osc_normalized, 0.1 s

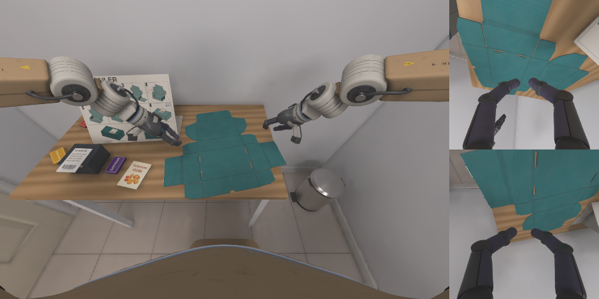R 524 -184 1025, 47 29 -84, -9 96 28, 23, tips 0 -21 146, 0 19 146. L 473 179 1015, 21 -46 -86, 88 47 -4, 14, tips 0 16 146, 0 -15 146. Base. Head 0 52. Camera 94 1 1435, 62 0 -79, 0 -100 0

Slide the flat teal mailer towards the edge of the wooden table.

[0.063, -0.004, -0.110, 0.017, -0.054, 0.010, 0.63, 0.000, 0.000, 0.000, 0.000, 0.000, 0.000, 0.027, 0.046, -0.099, -0.054, 0.030, 0.210, 0.77, 0.000, 0.000, 0.000, 0.000, 0.000, 0.000, 0.000, 0.000, 0.000, 0.000, 0.000]
